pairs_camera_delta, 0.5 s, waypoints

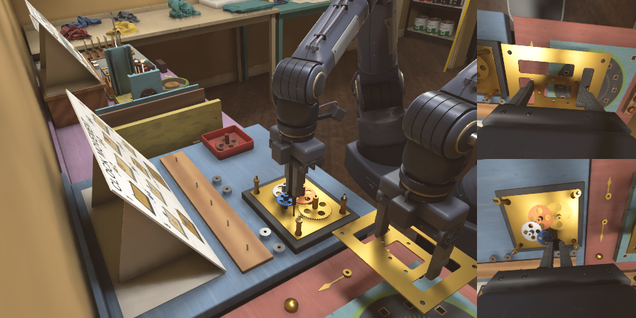R 112 56 729, 5 83 55, 49 46 -74, 11. L 264 143 574, 5 83 55, 50 46 -74, 88. Base. Camera 553, -5 -83 -55

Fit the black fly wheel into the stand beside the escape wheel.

R: position x=+0 y=+8 z=+6 rotation rx=+0.1 ry=-0.2 rz=-0.4 grip=-11 | L: position x=+0 y=-1 z=+0 rotation rx=+0.1 ry=-0.4 rz=-0.2 grip=-10 | base forward=+0 left=+0 turn_left=+0.0
